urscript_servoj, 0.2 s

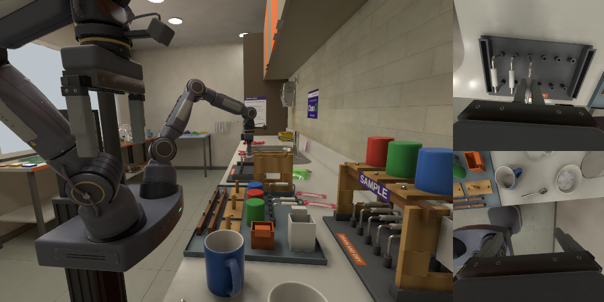R joints -18 -19 -21 96 -27 100 -8, 260 -384 304, 0 0 -100, 0 -100 0, 110. L joints 32 23 1 79 -19 68 -26, 436 498 110, 0 0 -100, -1 -100 0, 11. Torso joints 533. Base. Camera 467 -680 341, -13 98 -18, 99 13 -3
servoj([-0.3126, -0.3329, -0.3700, 1.6684, -0.4767, 1.7495, -0.1344]) # right
rq_move(0) # right
servoj([0.5586, 0.4053, 0.0189, 1.3841, -0.3293, 1.1840, -0.4501]) # left
rq_move(230) # left
set_torso([0.533])
set_base([0.000, 0.000, 0.0000])

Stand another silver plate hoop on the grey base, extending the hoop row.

servoj([0.5587, 0.4086, 0.0167, 1.3841, -0.3288, 1.1810, -0.4425]) # left
rq_move(255) # left
set_base([0.000, 0.000, -0.0001])
